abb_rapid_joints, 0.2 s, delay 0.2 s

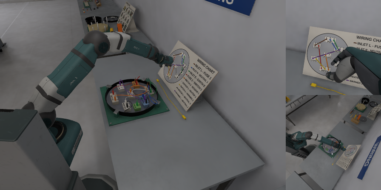R joints 42 51 70 10 47, 665 -488 181, 54 11 -83, 22 -98 1, 16, tips 14 26 124, 16 69 127, 6 44 74. Torso joints 625. Base. Camera -340 -405 766, 76 5 -65, 6 -100 0
MoveAbsJ [41.5,50.6,70.5,10.2,47.5], vmax, fine, tool0;
g_MoveTo 15.9;
Set_thumb [14.4,25.6,123.7];
Set_index [15.8,69.4,126.6];
Set_middle [6.2,43.7,74.0];
Set_torso [625.4];
Set_base [0.0,0.0,0.0];

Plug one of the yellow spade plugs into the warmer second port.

MoveAbsJ [37.9,64.6,58.1,11.1,43.0], vmax, fine, tool0;
Set_thumb [14.5,25.4,124.6];
Set_index [14.9,68.8,125.2];
Set_middle [6.2,43.6,74.1];
